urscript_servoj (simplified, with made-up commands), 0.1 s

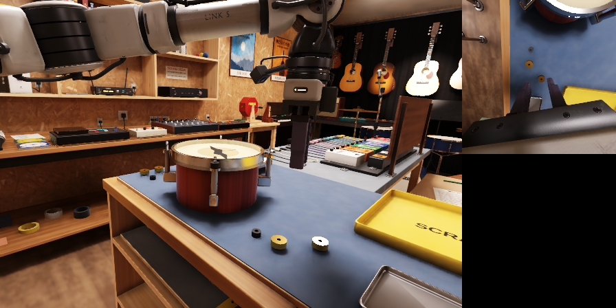R joints -18 103 86 66 -100 -98 19, 842 -176 165, 1 -1 -100, 93 36 0, 34. Torso joints 584. Base. Camera 481 -368 263, 70 67 -24, 70 -71 5
servoj([-0.3133, 1.7933, 1.4958, 1.1590, -1.7469, -1.7146, 0.3375])
rq_move(177)
set_torso([0.584])
set_base([0.000, 0.000, 0.0000])

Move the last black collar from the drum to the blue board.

servoj([-0.4338, 1.7963, 1.4604, 1.2733, -1.7617, -1.7287, 0.7031])
set_base([0.000, 0.000, 0.0001])
